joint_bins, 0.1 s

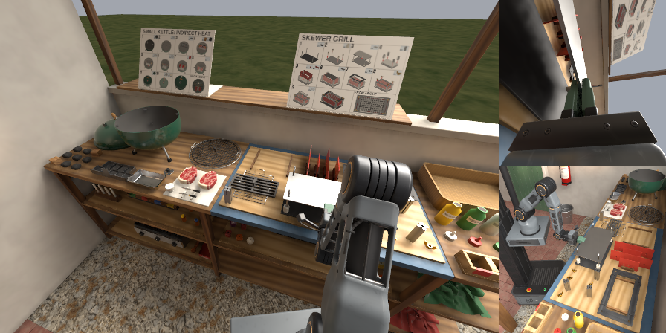R joints 25 41 138 -2 -88 90, 479 -189 113, 92 -40 -3, 2 -1 100, 4. Torso joints 460. Base. Camera 25 158 718, 77 -7 -63, -9 -100 0

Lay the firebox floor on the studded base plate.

128 136 125 128 123 128 0 128 128 128 128
